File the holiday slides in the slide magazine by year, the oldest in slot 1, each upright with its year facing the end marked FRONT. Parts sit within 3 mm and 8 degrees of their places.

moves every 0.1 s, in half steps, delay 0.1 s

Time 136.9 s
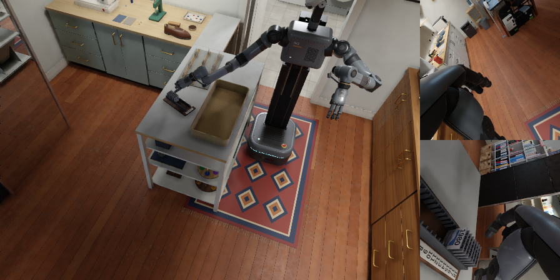C553 R464867638453581536427488433035t517511623i527581625m506544575r487540566e575841691 L691805540500600499528501596096t517513622i529394623m506393625r482393621e769804599

R553466581502490502500
R555482587502486502500
R557492589502484502500
R558498591502486502500
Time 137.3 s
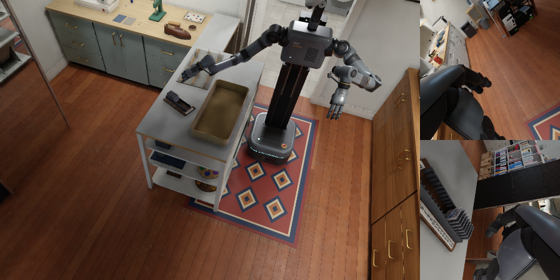C553 R475859655449580533433487427035t517511623i527581625m506544575r487540566e583844710 L691805540500600499528501596096t517513622i529394623m506393625r482393621e769804599

R558502591502488502500
R557504589502488500500
R557504589502488500500
R558504591502488502500
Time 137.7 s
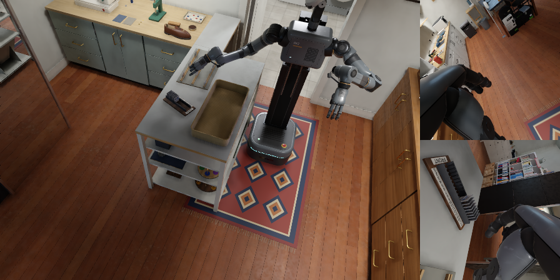C553 R488858674445579529441487421035t517511623i527581625m506544575r487540566e598843730 L691805540500600499528501596096t517513622i529394623m506393625r482393621e769804599

R558504591502488502500
R557502589502488500500
R557502589500486500500e581438566
R557504589500486502500e585446548
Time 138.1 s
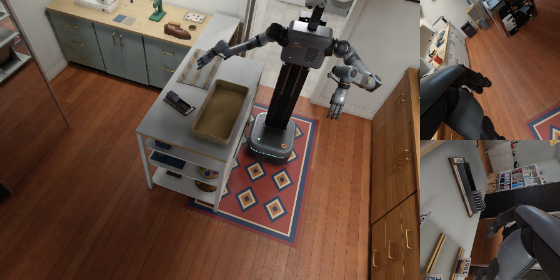C553 R500859692442577524449488415035t517511623i527581625m506544575r487540566e616834747 L691805540500600499528501596096t517513622i529394623m506393625r482393621e769804599

R557508587502486502500e581432546
R557514587502484502500e571414547
R555524587502486502500e573444523
R551540581500492500500e571490491
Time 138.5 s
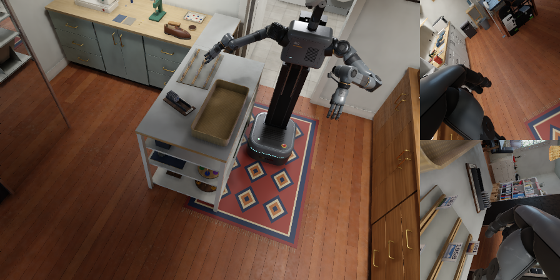C553 R513860711438576518459488410035t517511623i527581625m506544575r487540566e633819757 L691805540500600499528501596096t517513622i529394623m506393625r482393621e769803599

R545556568500496500500e560510478
R540572558e542508480
R531574545e525506487
R519560530e511504493
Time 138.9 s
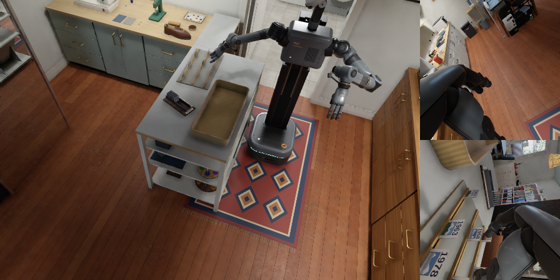C553 R523871726436575516463488408035t517511623i527581625m506544575r487540566e647819754 L691805540500600499528501596096t517513622i529394623m506393625r482393621e769804599

R512540517
R505520508
hold
hold
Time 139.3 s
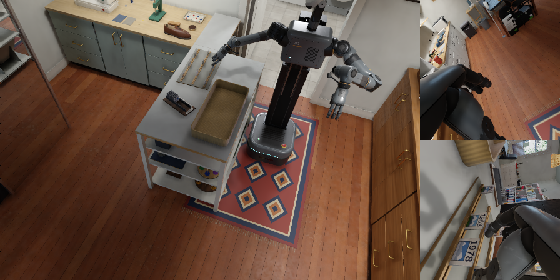C553 R526880731437576516463488408035t517511623i527581625m506544575r487540566e648820753 L691805541500600499528501596096t517513622i529394623m506393625r482393621e769803599

hold
hold
R502512500
R502522500500500498500
R502526500
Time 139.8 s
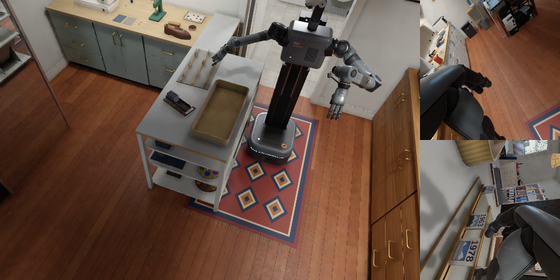C553 R526880731437576516463489408035t517511623i527581625m506544575r487540566e648820753 L691805540500600499528501596096t517513622i529394623m506393625r482393621e769804599

R500526500
hold
hold
hold
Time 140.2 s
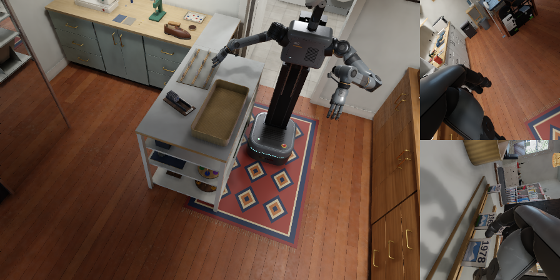C553 R526885731437576516462489408035t517511623i527581625m506544575r487540566e647821752 L691805540500600499528501596096t517513622i529394623m506393625r482393621e769804599

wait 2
R500504500t500505500i500495500
hold
Rt500505500i500495500
Rt500499500i500499500
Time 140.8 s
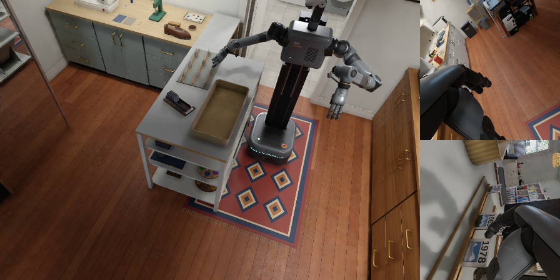C553 R526885731437576516462489408031t517514623i526578625m506544575r487540566e647821752 L691805540500600499528501596096t517513622i529394623m506393625r482393621e769804599

Rt500502500i500497500m500500499r500500499
Rm500500497r500500498
R500492502t501504500r500500497
R500476502i500497500m500500497
R492460501r500500498e506498499
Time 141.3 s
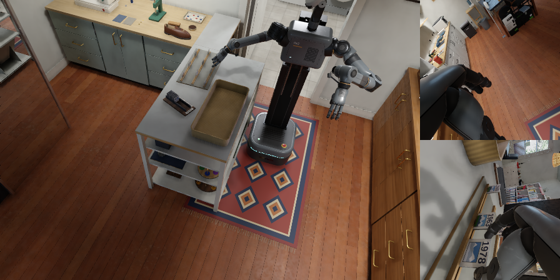C553 R526883731437576516462489408030t517514623i526577625m506544572r487540564e647821752 L691805540500600499528501596096t517513622i529394623m506393625r482393621e769804599

R482448500t500504500m500500498e499512494
R467444491500502500500e487526487
R451444473500504500500e468538485
R442456448502506500500e452548481
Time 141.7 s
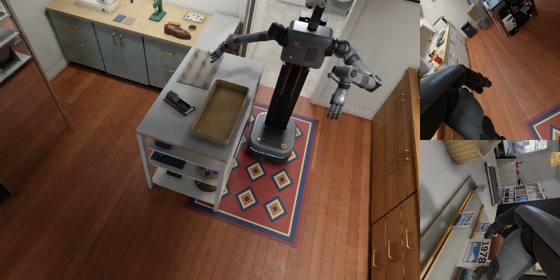C553 R521872730438576517462489408029t517514624i526577625m506544570r487540563e647823751 L691804540500600499528501596096t517513622i529394623m506393625r482393621e769804599

R442478424504508498500e445558470
R446494409504510498500e438558462
R448500405504512500500e435560454
R448500405504512500500e432560445
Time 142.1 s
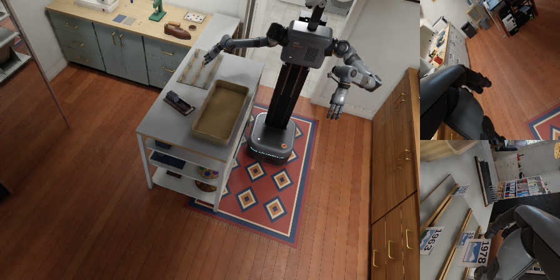C553 R509867713440577522456491411029t516515624i526577625m506544570r487540563e635835745 L691805540500600499528501596096t517513622i529394623m506393625r482393621e769803599

R448500407504510500500e429556435
R448500407504510500500e424538445
R448500407504510500500e421524454
R448498407504510500500
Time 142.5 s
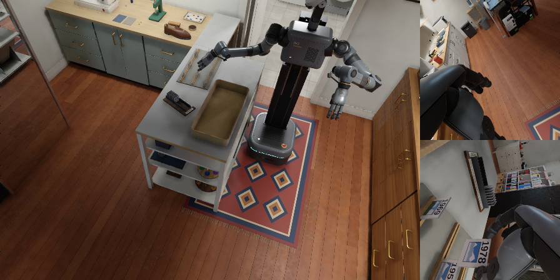C553 R498866693443577529448494415029t516515624i526577625m506544570r487540563e619846733 L691805540500600499528501596096t517513622i529394623m506393625r482393621e769804599

R448498407504510500500
R448498407504510500500
R448500405504510500500
R448500407504510500500
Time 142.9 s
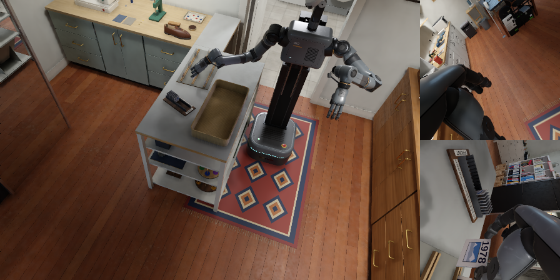C553 R486865674446577535442497419029t516515624i526577625m506544570r487540563e603851718 L691805540500600499528501596096t517513622i529394623m506393625r482393621e769804599

R448500407502510500500
R448498407502510500500
R448498407504510500500
R448500407504510498500
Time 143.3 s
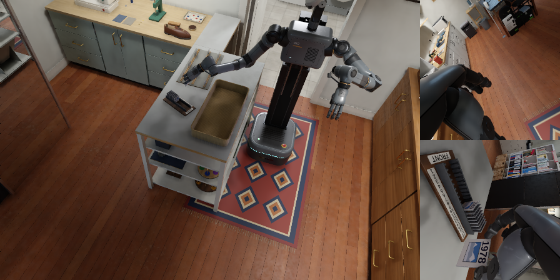C553 R475865654450576541435499424029t516515624i526577625m506544570r487540563e588850700 L691805540500600499528501596096t517513622i529394623m506393625r482393621e769804599

R450500407502510498500
R453502412502508500500
R458508420502508500500
R465518437502506500500
